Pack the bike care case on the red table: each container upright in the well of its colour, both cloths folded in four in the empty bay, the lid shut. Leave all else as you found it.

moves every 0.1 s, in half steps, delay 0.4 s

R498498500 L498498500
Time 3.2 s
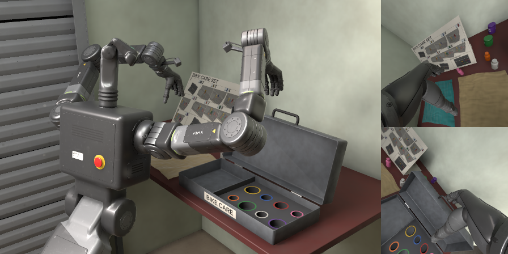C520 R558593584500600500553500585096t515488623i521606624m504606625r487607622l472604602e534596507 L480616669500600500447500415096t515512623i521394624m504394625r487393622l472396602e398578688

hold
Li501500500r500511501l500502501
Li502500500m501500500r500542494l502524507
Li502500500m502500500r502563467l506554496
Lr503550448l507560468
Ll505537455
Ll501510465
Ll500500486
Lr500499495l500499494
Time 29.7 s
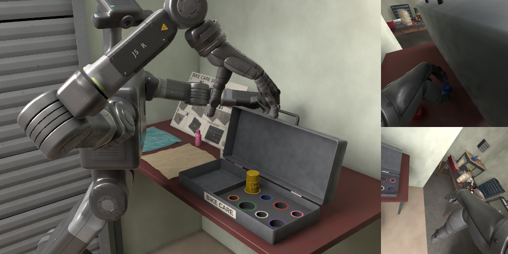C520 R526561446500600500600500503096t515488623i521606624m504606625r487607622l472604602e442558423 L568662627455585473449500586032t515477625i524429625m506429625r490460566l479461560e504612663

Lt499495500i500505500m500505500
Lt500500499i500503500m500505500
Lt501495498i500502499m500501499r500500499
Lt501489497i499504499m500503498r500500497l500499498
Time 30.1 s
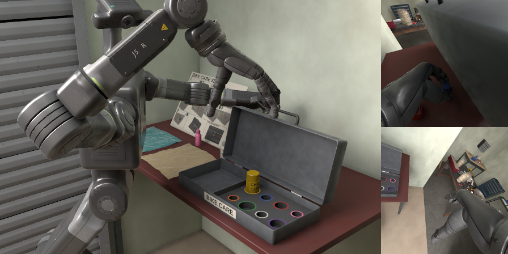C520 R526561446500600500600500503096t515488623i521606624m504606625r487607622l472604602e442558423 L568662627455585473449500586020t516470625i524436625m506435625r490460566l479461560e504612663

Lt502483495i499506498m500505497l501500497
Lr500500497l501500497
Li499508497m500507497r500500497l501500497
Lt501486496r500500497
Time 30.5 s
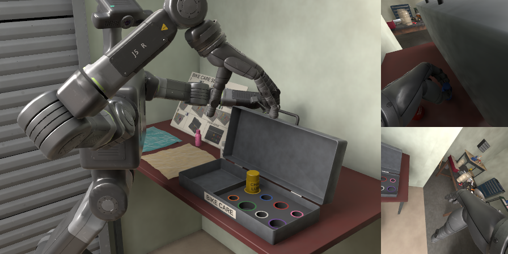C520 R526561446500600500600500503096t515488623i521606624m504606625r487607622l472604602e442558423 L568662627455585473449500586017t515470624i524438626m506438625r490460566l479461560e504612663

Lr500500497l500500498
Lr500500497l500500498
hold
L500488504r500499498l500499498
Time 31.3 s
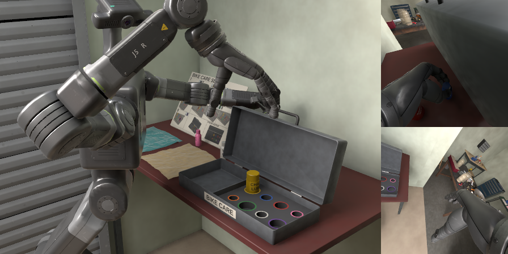C520 R526561446500600500600500503096t515488623i521606624m504606625r487607622l472604602e442558423 L568662627455585473449500586015t515468624i524438625m507438625r491460559l479461553e504612663

L474424572500488498500
L462432578500486498500r500499499l500499499
L452440580502486500500e436466556
L440448576502484500500
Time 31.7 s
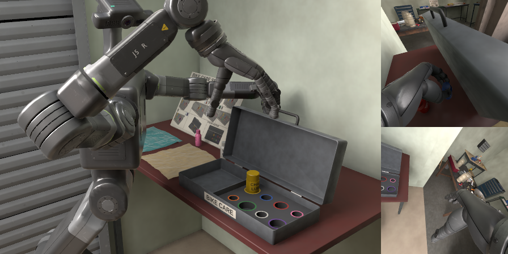C520 R526561446500600500600500503096t515488623i521606624m504606625r487607622l472604602e442558423 L568651632455585472447500585015t515468624i524438625m507438625r490459558l479459552e502608667

L430456572500482498500
L418462562500478498500
L410466552502476500500
L412476524502472500500
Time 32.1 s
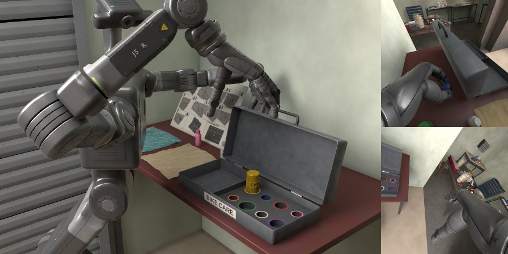C520 R526561446500600500600500503096t515488623i521606624m504606625r487607622l472604602e442558423 L559635650460586468437500578015t515468624i524438625m507438625r490458556l478458551e491601678

L418486482500468500500
L422494444498468500500
L424498426498468500500
L432500416500468502500
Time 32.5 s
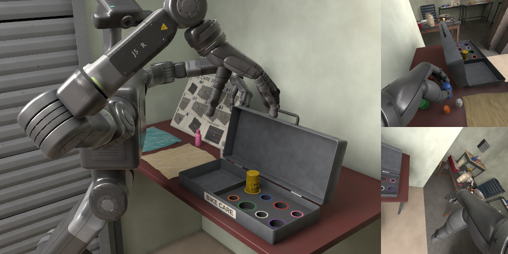C520 R525560446500600500600500503096t515488623i521606624m504606625r487607622l472604602e442558423 L544628661466587463427500568015t515468624i524438625m507438625r490458556l478458551e469595689

L442500410500468502500e420454488
L464500404500472500500e452472490
L492502398500476500500
L514506396498482502500
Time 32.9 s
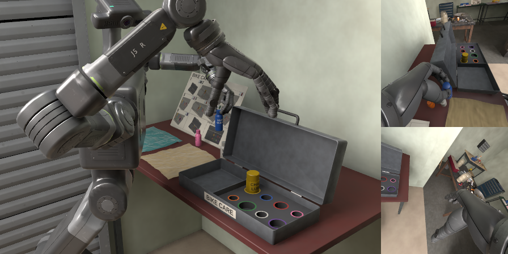C520 R525560446500600500600500503096t515488623i521606624m504606625r487607622l472604602e442558423 L525627650477587456411500546015t515468624i524438625m507438625r490458556l478458551e442582693

L530504394498484500500
L538504398498486500500
L542502400500486500500
L546504404500484500500t503486496r500499499
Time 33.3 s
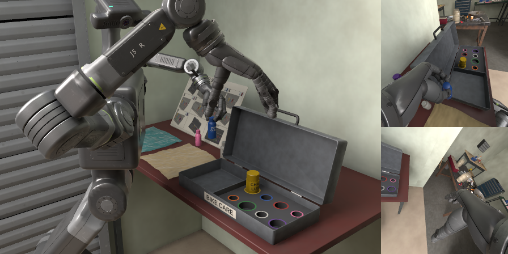C520 R525560446500600500600500503096t515488623i521606624m504606625r487607622l472604602e442558423 L519627632485587453405500530015t515468624i524438625m507438625r490458556l478458551e432575691

L552504406500484498500
L554504408500484498500
L556504408500484500500e630572440
L558506408500484500500
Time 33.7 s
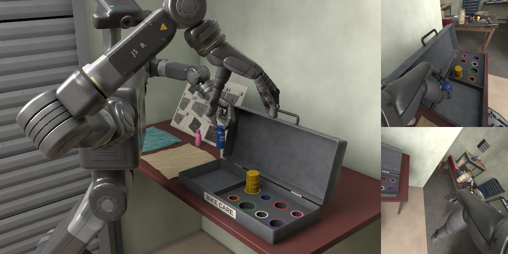C520 R525560446500600500600500503096t515488623i521606624m504606625r487607622l472604602e442558423 L527628607490587451402499519015t515468624i524438625m507438625r490458556l478458551e450588693

L558508408500486500500
L556510412500486500500
L558514412500486498500
L560530426500486498500
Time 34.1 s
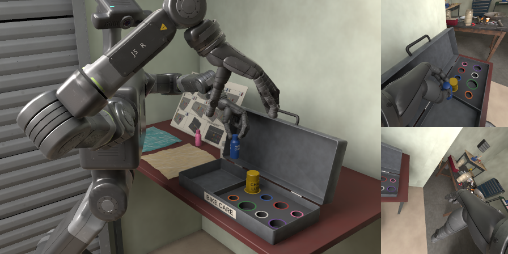C520 R525560446500600500600500503096t515488623i521606624m504606625r487607622l472604602e442558423 L539629587496587450400500508015t516468624i524438625m507438625r490457556l478458551e478606684

L560554446500488500500
L550570474498492500500t500486496e510532464
L532574494e490530488
L514564508e482526500
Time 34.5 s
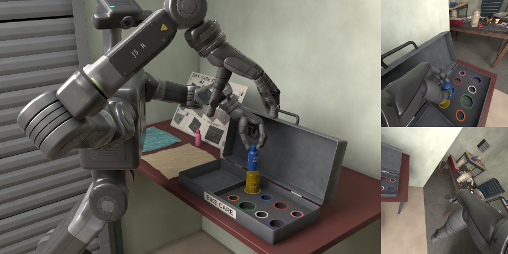C520 R525561445500600500600500503096t515488623i521606624m504606625r487607622l472604602e442558423 L550632570500587450400500499015t516468624i524438625m507438625r490457556l478458551e500616665

L504548510e484520504
L500530508
L500516504
hold
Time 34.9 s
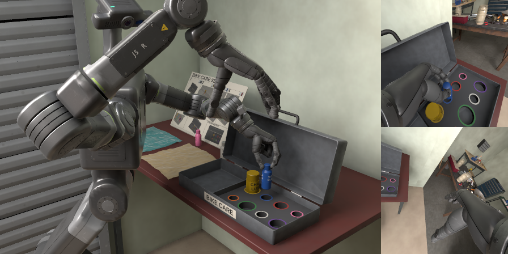C520 R526561445500600500600500503096t515488623i521606624m504606625r487607622l472604602e442558423 L560645562503586450400500493015t516468624i524438625m507438625r490457556l478458551e504623656

L500500504
hold
hold
hold
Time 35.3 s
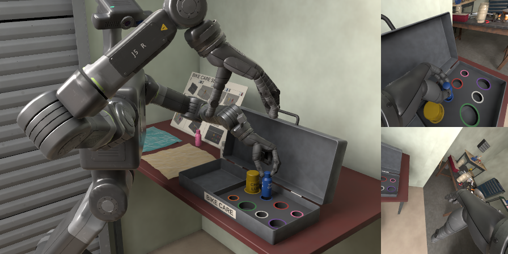C520 R525561445500600500600500503096t515488623i521606624m504606625r487607622l472604602e442558423 L561652563504586450400500493015t516468624i524438625m507438625r490457556l478458551e502626657

L500506502502500500500
L500512502
L500514502
L500514502
L498516502
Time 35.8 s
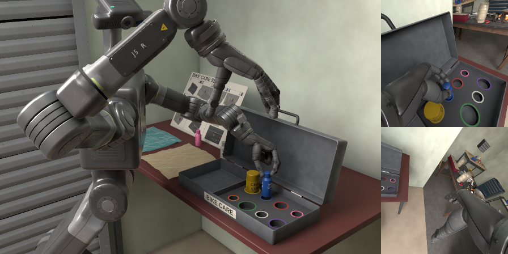C520 R525561446500600500600500503096t515488623i521606624m504606625r487607622l472604602e442558423 L561652563504586450400500493015t516468624i524438625m507438625r490457556l478458551e501626657

L498518502
L500518502
L500516502
L500512502
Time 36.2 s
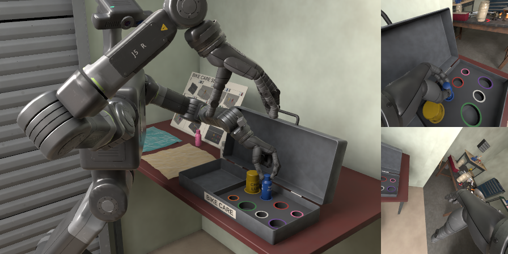C520 R525561445500600500600500503096t515488623i521606624m504606625r487607622l472604602e442558423 L561655563504587451400500493015t516468624i524438625m507438625r490457556l478458551e501627657

L500510502
hold
hold
Lt501489497i499505499m499504499
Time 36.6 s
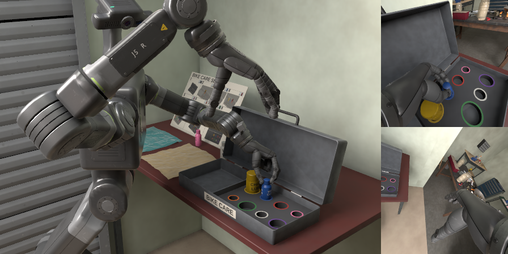C520 R525561446500600500600500503096t515488623i521606624m504606625r487607622l472604602e442558423 L561659563504587451400500493015t516468624i524438625m507438625r490457556l478458551e499629656

Lt500496499i500502499m500502499
Lt500501500i500499500m500499500
Lt500501500i500499500
Lt500502500i500498500m500498500
Lt500502500i500498500m500497500
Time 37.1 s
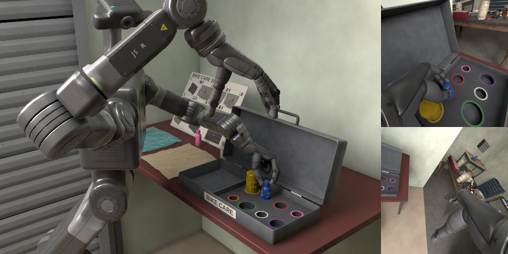C520 R525561445500600500600500503096t515488623i521606624m504606625r487607622l472604602e442558423 L561661563504587451400500493016t516469625i524437625m506438625r490457556l478458551e499630656

Lt500506500i500495500m500494500r500501501l500501501
Lt500511500i500489500m500489500r500501502
Lm500491500r500501505l501502505
Li499494500r500501504l500501503
Lr500501507l501501506
hold
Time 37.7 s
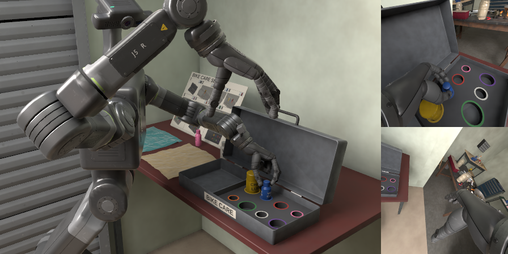C520 R525561445500600500600500503096t515488623i521606624m504606625r487607622l472604602e442558423 L561661563504587451400500493027t516474625i524433625m506432625r490458556l478458551e499630656

Lr500501504l501501504
hold
Lr500500501
hold
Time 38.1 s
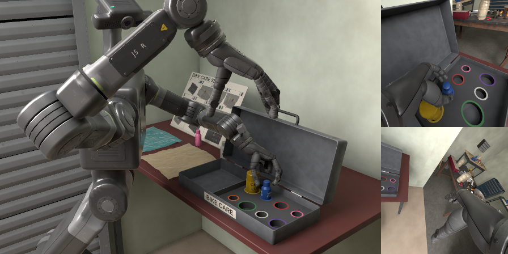C520 R525561446500600500600500503096t515488623i521606624m504606625r487607622l472604602e442558423 L561661563504587451400500493042t515481625i524425625m507425625r490459562l478460555e499630656

hold
L500478500500498500500
L500452498502498500500
L492428506504502500500e522462506
L478418522506504502500
L462426546508508502500
L448444564508514500500
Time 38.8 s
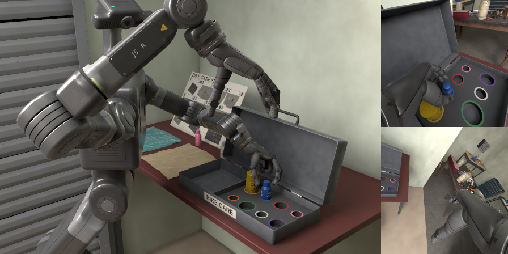C520 R525561446500600500600500503096t515488623i521606624m504606625r487607622l472604602e442558423 L561659563504587451400500492042t515482625i523425625m507425625r490460566l479461559e499629656

L442458578508516500500
L440466582508516500500
L440472582508516500500
L438478584508516500500
